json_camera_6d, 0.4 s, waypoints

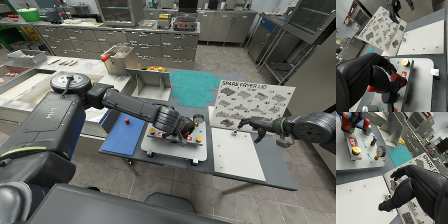R 355 94 496, 0 65 76, -42 -69 59, 70, tips 13 -2 105, 20 80 106, 5 81 105, -8 33 56, -18 33 50. L 81 99 508, 2 65 76, -79 47 -39, 21, tips 12 -22 104, 20 -55 106, 5 -57 105, -9 -36 47, -18 -36 43. Base. Camera 1439, 0 -65 -76
{"right": {"position": [0.355, 0.094, 0.496], "rotation": [-0.907, 0.320, -0.274, -0.422, -0.688, 0.591], "gripper": 0.070, "thumb": [0.013, -0.002, 0.105], "index": [0.020, 0.080, 0.106], "middle": [0.005, 0.081, 0.105], "ring": [-0.008, 0.033, 0.056], "little": [-0.018, 0.033, 0.050]}, "left": {"position": [0.081, 0.099, 0.508], "rotation": [0.610, 0.592, -0.527, -0.792, 0.473, -0.387], "gripper": 0.021, "thumb": [0.012, -0.022, 0.104], "index": [0.020, -0.055, 0.106], "middle": [0.005, -0.057, 0.105], "ring": [-0.009, -0.036, 0.047], "little": [-0.018, -0.036, 0.043]}, "base": [0.000, 0.000, 0.000]}

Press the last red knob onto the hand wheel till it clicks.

{"right": {"position": [0.355, 0.094, 0.496], "rotation": [-0.907, 0.321, -0.274, -0.422, -0.687, 0.592], "gripper": 0.070, "thumb": [0.013, -0.001, 0.105], "index": [0.020, 0.080, 0.106], "middle": [0.005, 0.081, 0.105], "ring": [-0.009, 0.033, 0.056], "little": [-0.018, 0.033, 0.050]}, "left": {"position": [0.019, 0.067, 0.521], "rotation": [0.611, 0.591, -0.526, -0.791, 0.472, -0.388], "gripper": 0.033, "thumb": [0.012, -0.016, 0.104], "index": [0.020, -0.062, 0.106], "middle": [0.005, -0.062, 0.105], "ring": [-0.009, -0.034, 0.051], "little": [-0.017, -0.032, 0.046]}, "base": [0.000, 0.000, 0.000]}
